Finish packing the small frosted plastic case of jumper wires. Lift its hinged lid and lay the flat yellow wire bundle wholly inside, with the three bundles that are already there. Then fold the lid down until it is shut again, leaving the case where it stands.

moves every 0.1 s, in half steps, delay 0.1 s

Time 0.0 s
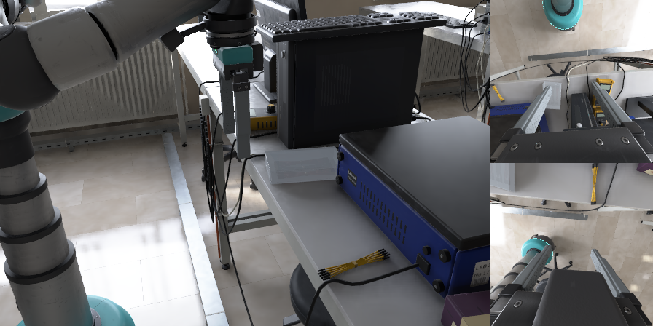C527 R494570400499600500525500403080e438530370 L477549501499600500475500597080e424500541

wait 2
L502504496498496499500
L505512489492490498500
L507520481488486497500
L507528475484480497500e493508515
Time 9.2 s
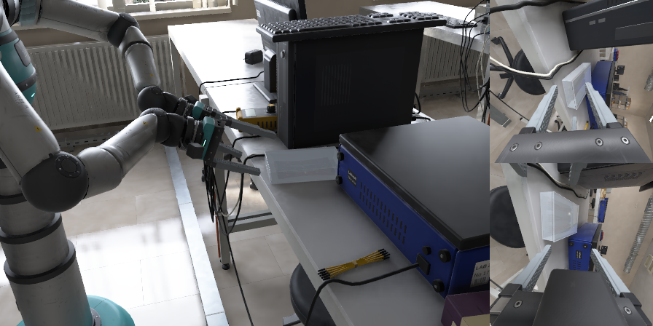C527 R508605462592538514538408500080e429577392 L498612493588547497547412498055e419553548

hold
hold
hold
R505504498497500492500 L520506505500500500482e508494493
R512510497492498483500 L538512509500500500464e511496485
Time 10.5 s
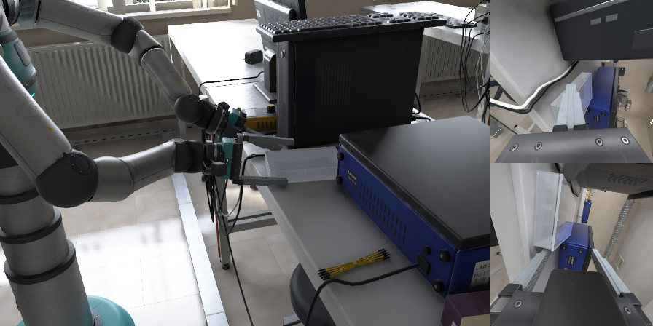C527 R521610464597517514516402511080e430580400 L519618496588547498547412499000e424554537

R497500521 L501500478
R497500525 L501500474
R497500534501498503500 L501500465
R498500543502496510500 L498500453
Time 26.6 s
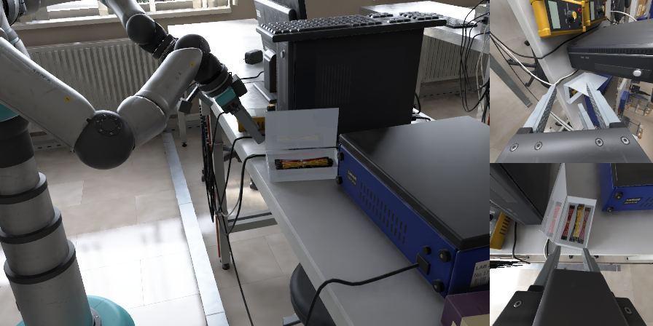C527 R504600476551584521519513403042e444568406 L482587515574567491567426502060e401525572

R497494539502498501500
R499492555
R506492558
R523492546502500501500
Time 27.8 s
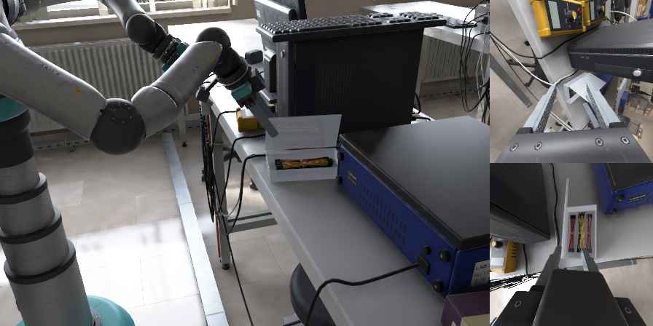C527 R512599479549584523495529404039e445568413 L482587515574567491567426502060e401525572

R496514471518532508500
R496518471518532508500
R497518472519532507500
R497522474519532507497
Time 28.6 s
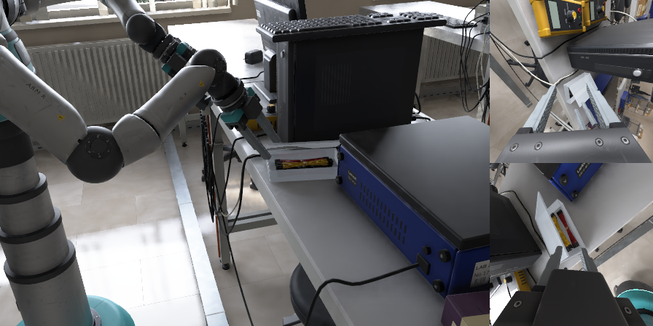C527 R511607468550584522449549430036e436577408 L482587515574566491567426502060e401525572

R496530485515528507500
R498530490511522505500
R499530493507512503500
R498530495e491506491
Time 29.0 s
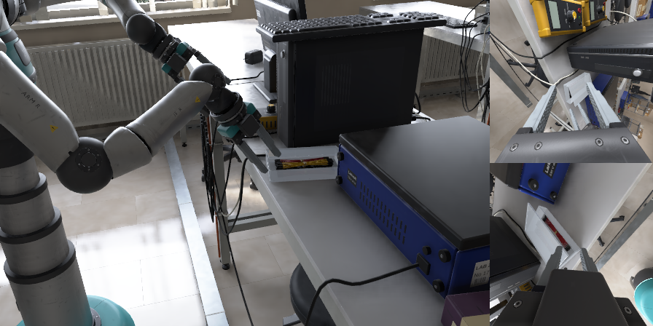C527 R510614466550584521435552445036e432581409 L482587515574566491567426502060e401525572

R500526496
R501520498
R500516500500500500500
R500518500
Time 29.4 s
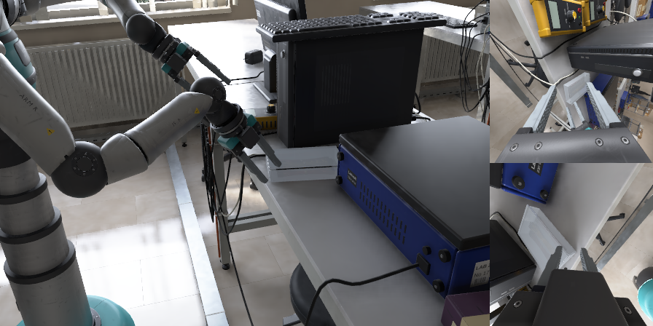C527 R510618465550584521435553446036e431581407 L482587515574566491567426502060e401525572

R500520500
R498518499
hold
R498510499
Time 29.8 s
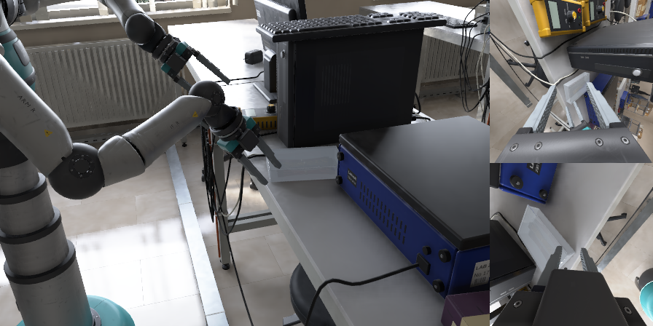C527 R510618465552583522435555447036e431582407 L482587515574566491567426502060e401525572

R498494499
R492472498
R481446493497500501503
R467434489500500500520
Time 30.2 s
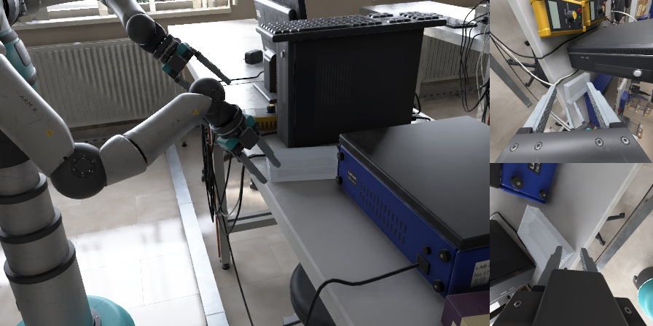C527 R509615464550584521434553446036e432581406 L482587515574567491567426502060e401525572

R454436490
R451442491499500502525
R453448491e501492483
R466462493
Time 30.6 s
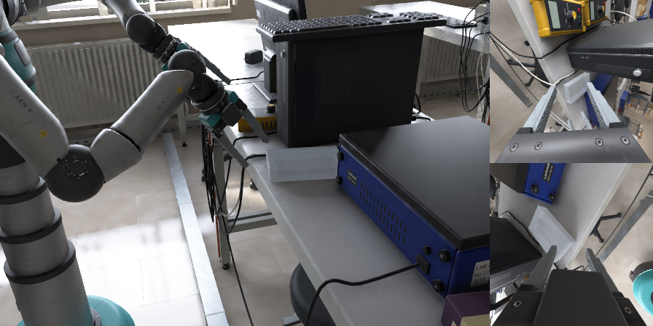C527 R500601462550584521434553446067e431580402 L482587515574566491567426502060e401525572

R484482497500500500500
hold
hold
hold
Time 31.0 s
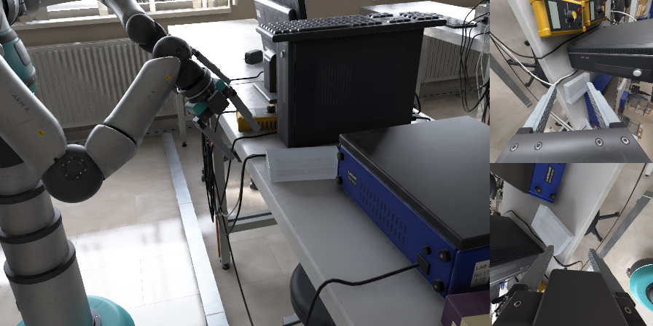C527 R496598462550584521434553446070e431579401 L482587515574567491567426502060e401525572

hold
hold
hold
hold
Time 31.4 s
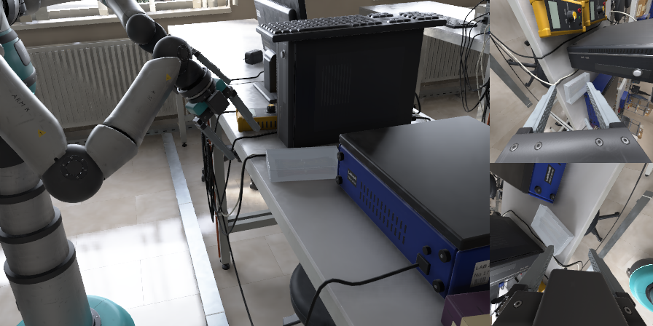C527 R496598462550584521434553446070e431579402 L482587515574567491567426502060e401525572

hold
hold
hold
hold
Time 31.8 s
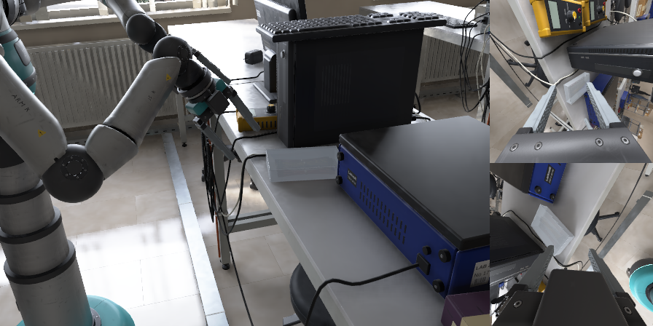C527 R496598462550584521434553446070e431579402 L482587515574566491567426502060e401525572

done
